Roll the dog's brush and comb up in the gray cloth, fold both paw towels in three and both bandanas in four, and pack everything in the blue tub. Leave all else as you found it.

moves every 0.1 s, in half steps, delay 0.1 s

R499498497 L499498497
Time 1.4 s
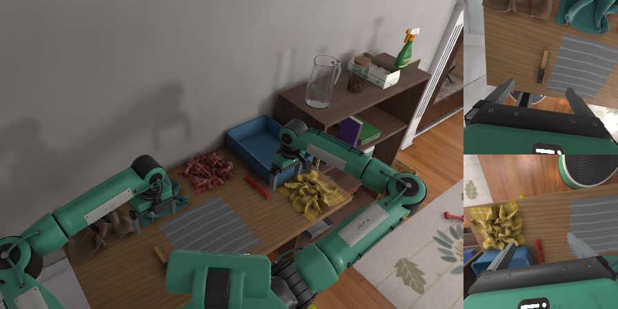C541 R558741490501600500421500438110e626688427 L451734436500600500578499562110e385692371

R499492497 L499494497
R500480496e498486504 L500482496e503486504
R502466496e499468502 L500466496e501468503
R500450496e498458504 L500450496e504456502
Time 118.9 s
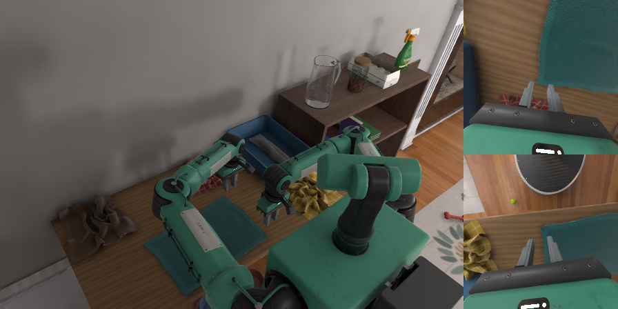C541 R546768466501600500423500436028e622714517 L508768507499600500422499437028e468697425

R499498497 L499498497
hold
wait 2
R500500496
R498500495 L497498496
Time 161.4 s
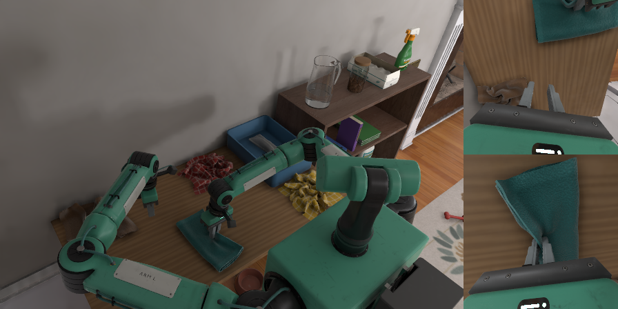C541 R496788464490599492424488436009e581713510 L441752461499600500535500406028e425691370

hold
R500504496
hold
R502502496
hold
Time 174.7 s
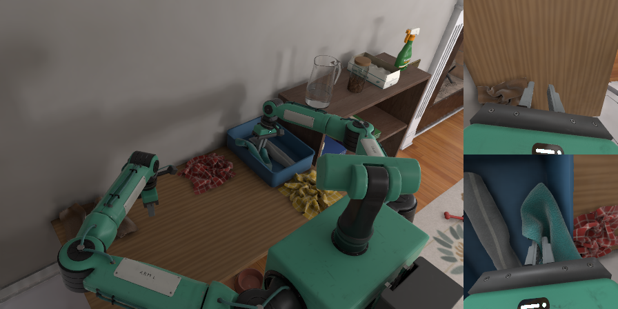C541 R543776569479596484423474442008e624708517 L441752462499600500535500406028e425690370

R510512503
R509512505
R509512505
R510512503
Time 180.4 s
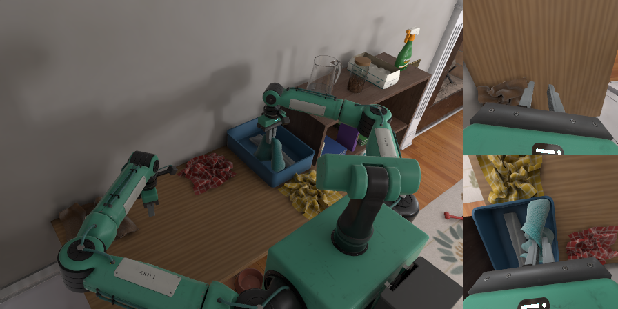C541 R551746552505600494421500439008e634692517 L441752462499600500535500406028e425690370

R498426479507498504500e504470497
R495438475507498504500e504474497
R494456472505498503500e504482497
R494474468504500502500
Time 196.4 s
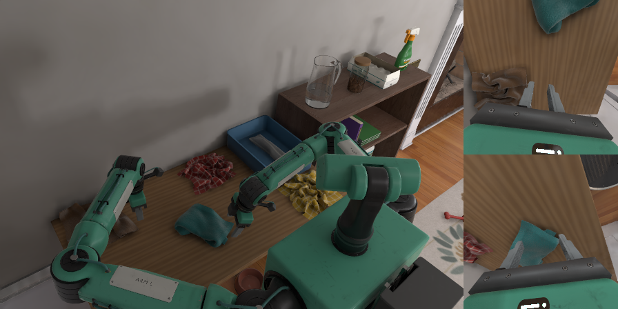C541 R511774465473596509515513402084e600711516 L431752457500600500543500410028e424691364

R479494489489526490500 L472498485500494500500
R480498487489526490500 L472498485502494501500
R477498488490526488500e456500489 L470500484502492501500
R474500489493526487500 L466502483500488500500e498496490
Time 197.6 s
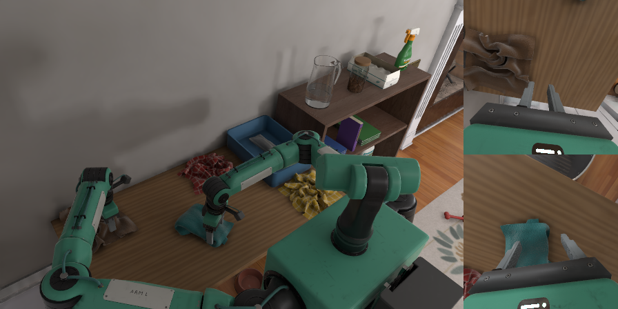C541 R497777459500600501464501407084e576714507 L409755447500600500562500421028e422693354

R503526499 L488500494
R502532501 L489500495
R504534502 L494500495
R504526500 L497500496
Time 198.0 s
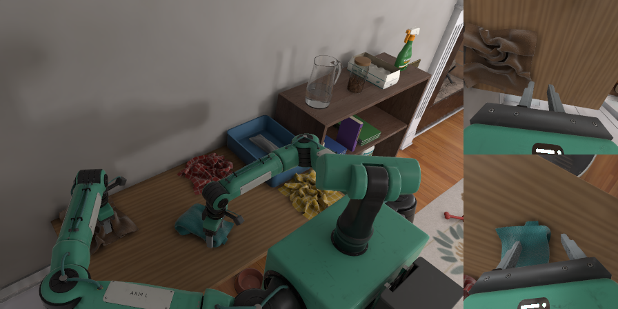C541 R497783459500600501464501407084e576717506 L406756445501600500562500421028e422693353

R503516499
R503508499
R503502499
hold
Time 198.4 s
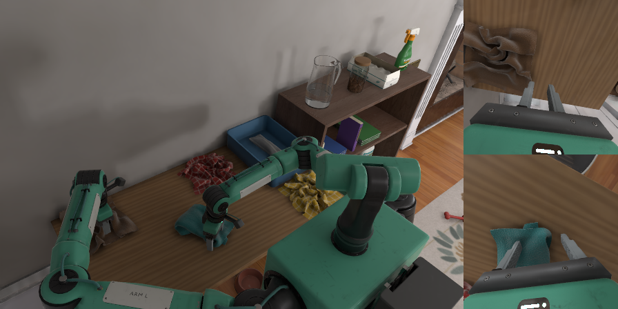C541 R497787459500600501464501407084e576720506 L406756445500600500562500421028e422693353

hold
hold
hold
L504498500
hold
L504496500
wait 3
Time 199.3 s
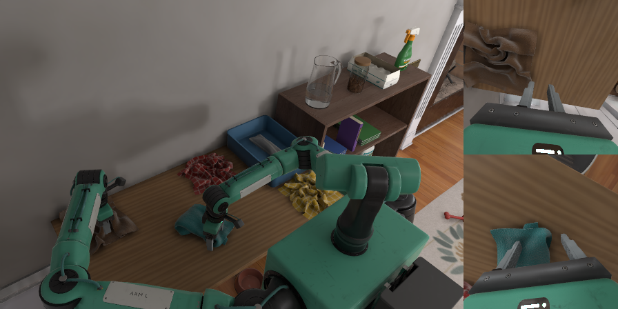C541 R497787459500600501464501407084e576720506 L406756445500600500562500421028e422693353

R503500499
R503502499
hold
R502502501
hold
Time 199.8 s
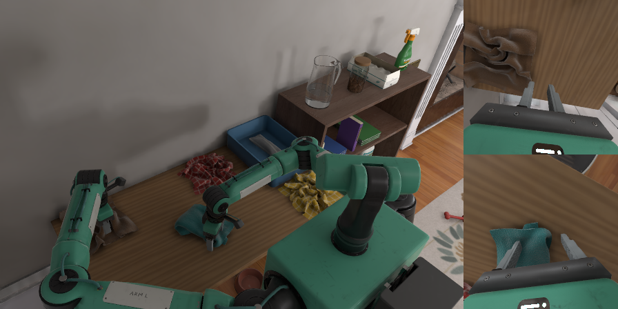C541 R497787459500600501464501407084e576720505 L406756445500600500562500421028e422693353

R503500499
hold
R503500499500502500492
hold
hold
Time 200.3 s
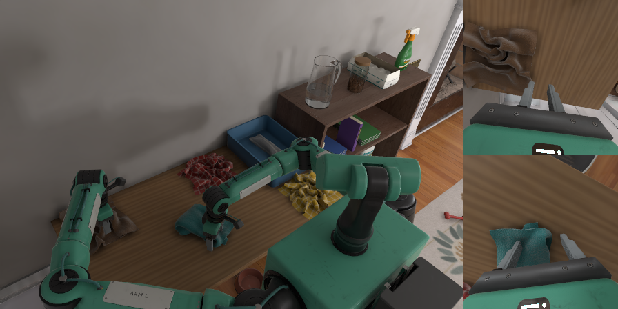C541 R497788459500600501463501407082e576720505 L406756445500600500562500421028e422693353

R503500499
R503500499499498502492
hold
R503500499500500500492
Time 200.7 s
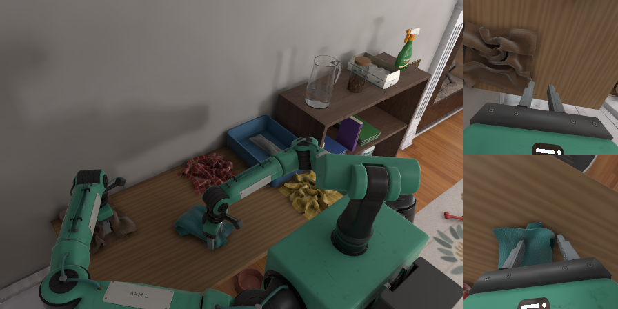C541 R497788459500600501463501407068e576720505 L406756445500600500562500421028e422693353

hold
R503500499500500500490
R503500499497500501490
hold
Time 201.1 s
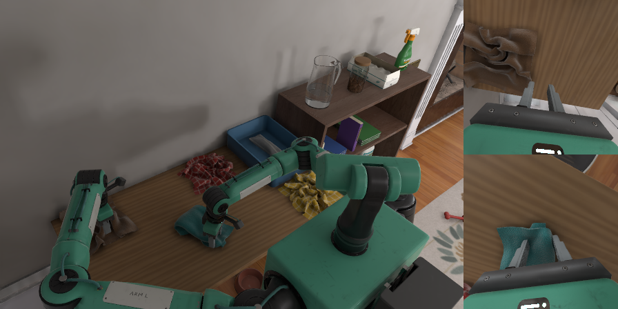C541 R497788459500600501464501407050e576720505 L406756445500600500562500421028e422693353

R503500499500500500500
R503502499500500500490
R501500498500500500490
R503500499
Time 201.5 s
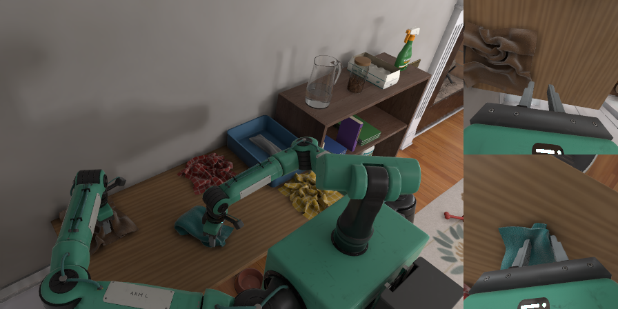C541 R497788459500600501464501407042e576721505 L406756445500600500562500421028e422693353

R503500499500500500504
R503502499500500500494
R503500499500500500490
R503500499
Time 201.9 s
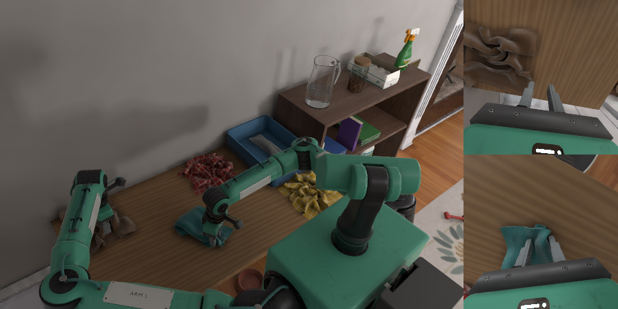C541 R497788459500600501463501407035e576721505 L406756445500600500562500421028e422693353

hold
R503502499499500502490
R503502499499500502490
R503500499500500500493
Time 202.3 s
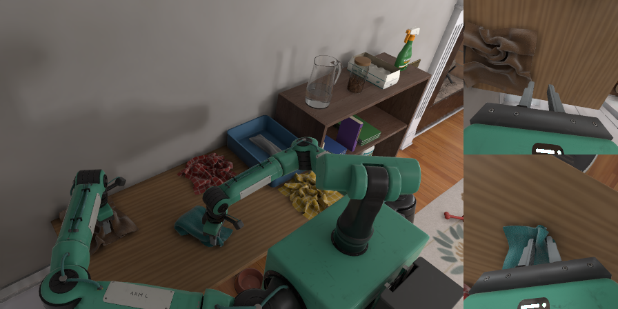C541 R497788459500600501463501407025e576721505 L406756445500600500562500421028e422693353

hold
R501502498500500500491
R501502498499500502491
R503500499499500502494
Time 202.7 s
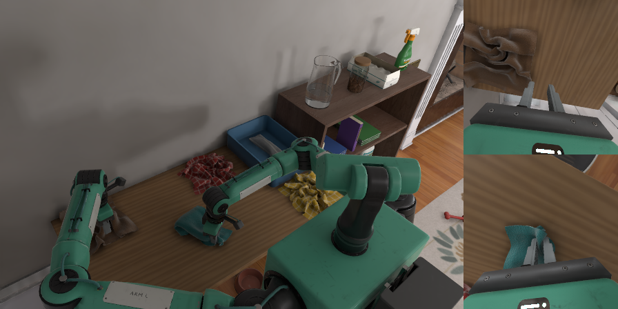C541 R497788459500600501463501407012e576721505 L406756445500600500562500421028e422693353

R503500499500500500494
hold
hold
hold
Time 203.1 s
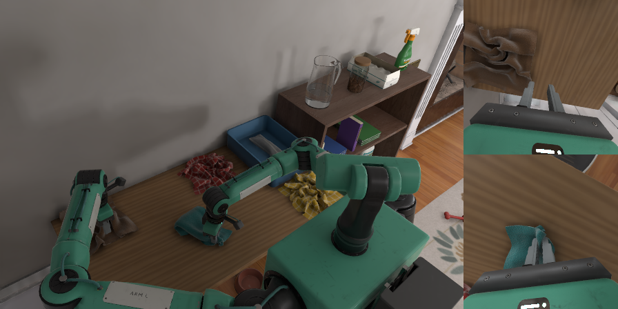C541 R497788459500600501463501407009e576721505 L406756445500600500562500421028e422693353

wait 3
R503496499
R502490501
R499482502497502501500
R497474501
R496470503
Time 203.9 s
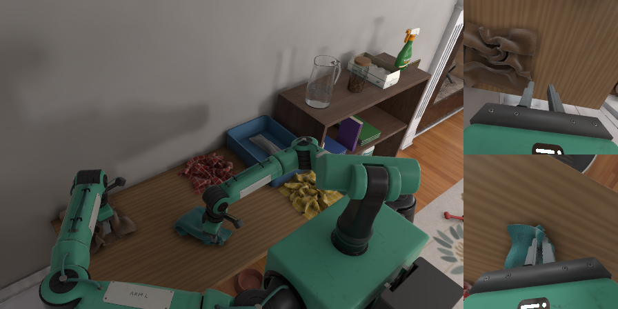C541 R497786459500600501463501407008e576720506 L406756445500600500562500421028e422693353

R496468503500502500500
R495468504 L503498499
R495466506
R495466506498502499500
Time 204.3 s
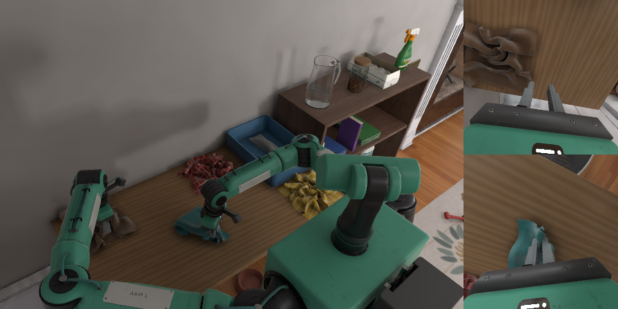C541 R496781460500600500461500408008e576717506 L406756445500600500562500421028e422693353

R495464506
R494462508499506502500
R493460510499508502500
R492460512500510500500
